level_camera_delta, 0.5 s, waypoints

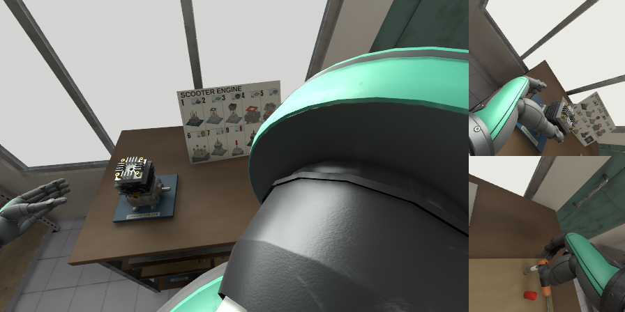R 402 527 525, 0 100 2, 39 -2 92, 21, tips 16 30 123, 23 66 125, 6 66 125, -10 40 65, -21 39 59. L -444 429 267, 75 12 65, 64 -35 -68, 96, tips 15 12 123, 21 -106 124, 4 -106 125, -13 -107 122, -28 -104 102. Base. Head -54 48. Camera 644, 0 74 67, 100 0 0

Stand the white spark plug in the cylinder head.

R498542494500500500507t499496501i501502501m500503501r500500500l500500501 L500500500 B500500500
